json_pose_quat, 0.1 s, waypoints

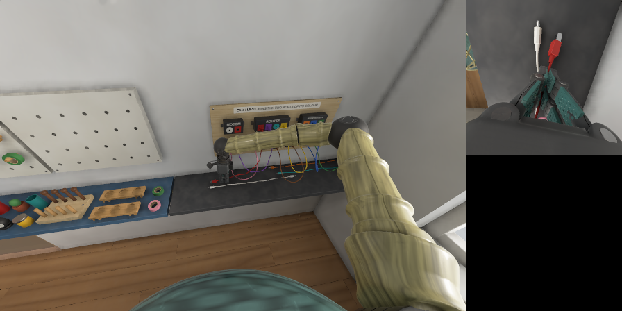R 717 -35 761, 0 1 -100, 98 -19 0, 3. Base. Camera 134 -11 1433, 76 -10 -65, -13 -99 0
{"arm": {"position": [0.717, -0.035, 0.761], "rotation": [0.004, -0.773, -0.634, -0.002], "gripper": 0.003}, "base": [0.000, 0.000, 0.000]}

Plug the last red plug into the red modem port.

{"arm": {"position": [0.732, -0.034, 0.756], "rotation": [0.004, -0.755, -0.655, -0.003], "gripper": 0.000}}
